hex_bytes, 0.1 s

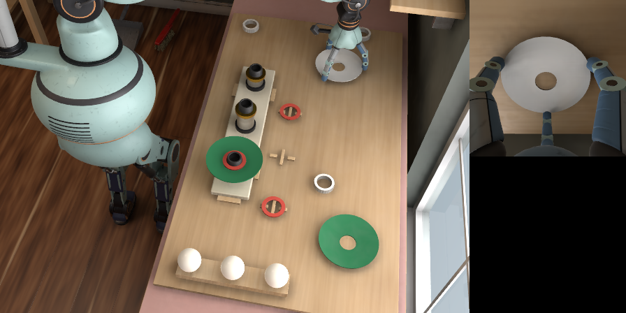R 313 1157 1188, 0 100 0, 66 0 76, 137, tips 0 -80 146, 66 36 148, -65 36 148. Base. Camera 1187, -1 81 59, 100 1 0

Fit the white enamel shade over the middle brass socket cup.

80E7AB7AD8008008002568008177FA7E67EC7FA8127E97FC800800800
